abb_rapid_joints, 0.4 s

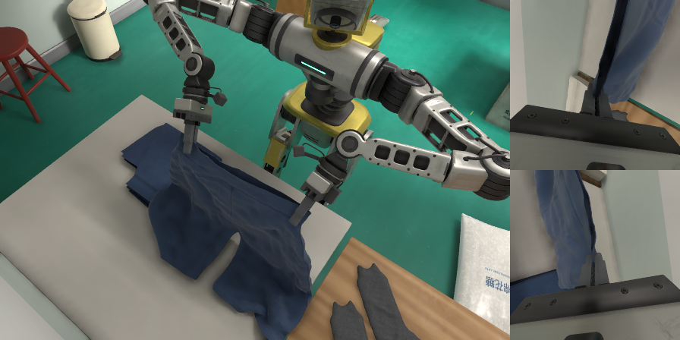R joints 124 61 -124 135 -128 44 -6, 454 -143 279, 69 37 -62, 66 1 75, 3. L joints 106 62 -102 138 -130 71 -8, 453 186 278, 75 -9 -66, -66 -1 -75, 3. Torso joints 418. Base. Camera 835 340 1052, -46 -33 -82, -60 80 2
T_ROB_R: MoveAbsJ [124.1,60.5,-123.6,135.1,-128.4,43.9,-5.7], vmax, fine, tool0;
T_ROB_R: g_MoveTo 3.2;
T_ROB_L: MoveAbsJ [106.3,62.4,-101.5,137.5,-129.9,70.6,-7.8], vmax, fine, tool0;
T_ROB_L: g_MoveTo 3.3;
Set_torso [417.6];
Set_base [0.0,0.0,0.0];

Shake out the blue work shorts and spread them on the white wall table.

T_ROB_R: MoveAbsJ [124.1,60.5,-123.6,135.1,-128.3,44.0,-5.8], vmax, fine, tool0;
T_ROB_R: g_MoveTo 0.0;
T_ROB_L: MoveAbsJ [106.4,62.4,-101.5,137.5,-129.8,70.5,-8.0], vmax, fine, tool0;
T_ROB_L: g_MoveTo 0.0;
